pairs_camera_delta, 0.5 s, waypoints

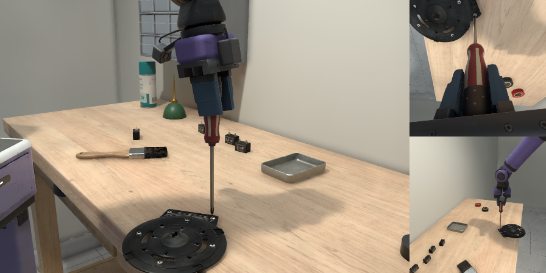R 17 -48 591, 17 97 19, 51 -25 83, 27. Camera 331, 1 -96 -29

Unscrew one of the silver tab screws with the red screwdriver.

position x=-5 y=-2 z=-3 rotation rx=+0.3 ry=+49.3 rz=+14.9 grip=-10
